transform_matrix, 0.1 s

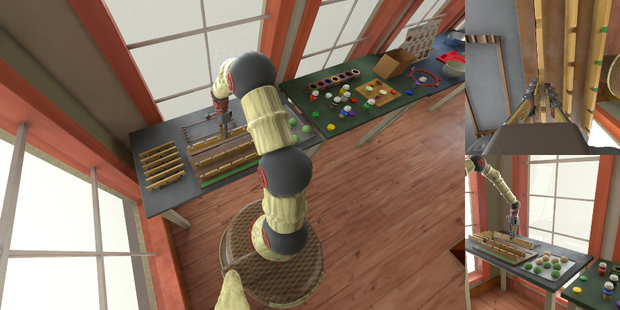R 620 -38 908, -14 0 -99, -99 -4 14, 10. Base. Camera 42 165 1726, 46 -20 -87, -39 -92 0
matrix: 0.038 -0.990 -0.138 0.620 -0.999 -0.037 -0.005 -0.038 -0.001 0.138 -0.990 0.908; gripper: 0.010
base: 0.000 0.000 0.000

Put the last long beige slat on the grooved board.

matrix: 0.046 -0.989 -0.139 0.620 -0.999 -0.045 -0.006 -0.038 0.000 0.139 -0.990 0.909; gripper: 0.000
